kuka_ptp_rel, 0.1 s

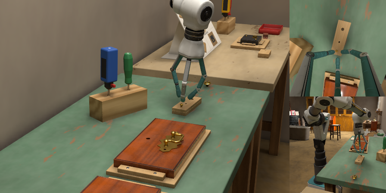R joints 127 40 -124 113 -82 70 83, 490 -140 902, 14 -7 -99, -94 29 -15, 24, tips 0 -19 200, 16 10 199, -16 9 199. Torso joints 276. Base. Camera -45 1258 1428, 41 -85 -33, -90 -44 1

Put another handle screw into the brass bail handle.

PTP_REL {A1 -0.58, A2 0.14, A3 0.13, A4 -1.12, A5 1.02, A6 0.30, A7 -1.66}
GRIP(24.5)
